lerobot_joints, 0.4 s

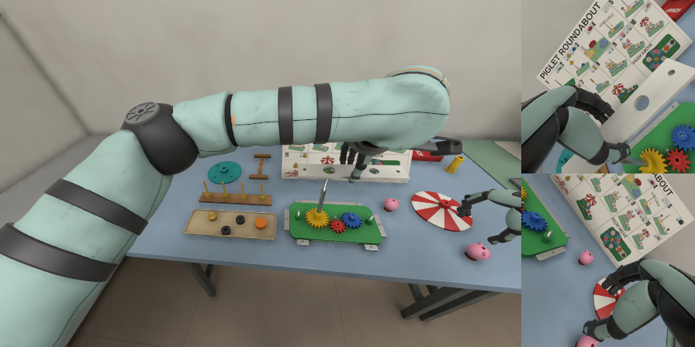R joints 59 107 -45 119 102 -52 39, 509 -359 123, 0 0 -100, 97 26 0, 48, tips 13 9 104, 20 69 105, 6 70 105. L joints 119 22 -71 82 103 -115 125, 557 -104 202, 1 1 -100, -100 -7 -1, 36, tips 12 -14 104, 20 -63 105, 5 -63 105. Torso joints 137. Base. Head 11 26. Camera 228 15 470, 73 17 -67, 18 -98 -5
{"right_j1.pos": 59.2, "right_j2.pos": 107.3, "right_j3.pos": -45.5, "right_j4.pos": 119.5, "right_j5.pos": 102.0, "right_j6.pos": -52.3, "right_j7.pos": 38.9, "right_grip.pos": 59, "right_thumb_x.pos": 12.6, "right_thumb_y.pos": 9.1, "right_thumb_z.pos": 104.5, "right_index_x.pos": 19.7, "right_index_y.pos": 69.0, "right_index_z.pos": 105.5, "right_middle_x.pos": 5.7, "right_middle_y.pos": 69.6, "right_middle_z.pos": 105.1, "left_j1.pos": 118.9, "left_j2.pos": 22.1, "left_j3.pos": -71.4, "left_j4.pos": 81.6, "left_j5.pos": 103.2, "left_j6.pos": -115.0, "left_j7.pos": 125.3, "left_grip.pos": 44, "left_thumb_x.pos": 12.5, "left_thumb_y.pos": -14.5, "left_thumb_z.pos": 104.1, "left_index_x.pos": 19.8, "left_index_y.pos": -62.6, "left_index_z.pos": 105.2, "left_middle_x.pos": 4.8, "left_middle_y.pos": -62.6, "left_middle_z.pos": 105.2, "t1.pos": 137.1, "forward.pos": 0.0, "left.pos": 0.0, "turn_left.pos": 0.0, "pan.pos": 10.9, "tilt.pos": 26.2}

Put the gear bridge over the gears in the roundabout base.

{"right_j1.pos": 59.2, "right_j2.pos": 107.3, "right_j3.pos": -45.5, "right_j4.pos": 119.4, "right_j5.pos": 102.0, "right_j6.pos": -52.3, "right_j7.pos": 38.9, "right_grip.pos": 59, "right_thumb_x.pos": 12.4, "right_thumb_y.pos": 9.3, "right_thumb_z.pos": 104.5, "right_index_x.pos": 19.7, "right_index_y.pos": 69.0, "right_index_z.pos": 105.5, "right_middle_x.pos": 5.6, "right_middle_y.pos": 70.1, "right_middle_z.pos": 105.0, "left_j1.pos": 114.7, "left_j2.pos": 21.3, "left_j3.pos": -73.7, "left_j4.pos": 83.7, "left_j5.pos": 98.5, "left_j6.pos": -112.1, "left_j7.pos": 126.7, "left_grip.pos": 26, "left_thumb_x.pos": 11.5, "left_thumb_y.pos": -25.5, "left_thumb_z.pos": 102.1, "left_index_x.pos": 19.3, "left_index_y.pos": -57.9, "left_index_z.pos": 104.6, "left_middle_x.pos": 5.8, "left_middle_y.pos": -56.6, "left_middle_z.pos": 103.2, "t1.pos": 137.1, "forward.pos": 0.0, "left.pos": 0.0, "turn_left.pos": 0.0, "pan.pos": 10.9, "tilt.pos": 26.2}
